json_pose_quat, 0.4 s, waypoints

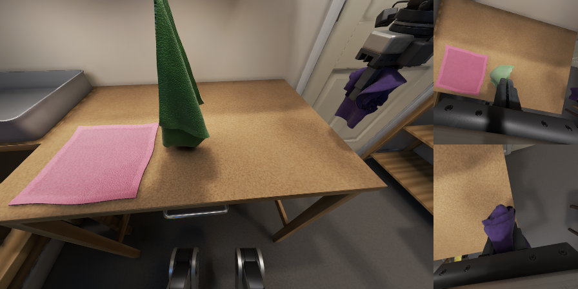R 446 -352 250, 0 -1 -100, 9 -100 1, 23. L 405 80 448, 37 3 -93, 9 -100 1, 2. Base. Head 0 47. Camera 120 0 423, 68 0 -73, 0 -100 0
{"right": {"position": [0.446, -0.352, 0.250], "rotation": [0.005, 0.999, 0.046, -0.003], "gripper": 0.023}, "left": {"position": [0.405, 0.080, 0.448], "rotation": [0.006, -0.981, -0.047, -0.190], "gripper": 0.002}, "base": [0.000, 0.000, 0.000], "head": [0.000, 0.820]}

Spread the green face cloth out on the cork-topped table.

{"right": {"rotation": [0.005, 0.999, 0.047, -0.002], "gripper": 0.020}, "left": {"rotation": [0.006, -0.980, -0.047, -0.191], "gripper": 0.001}}
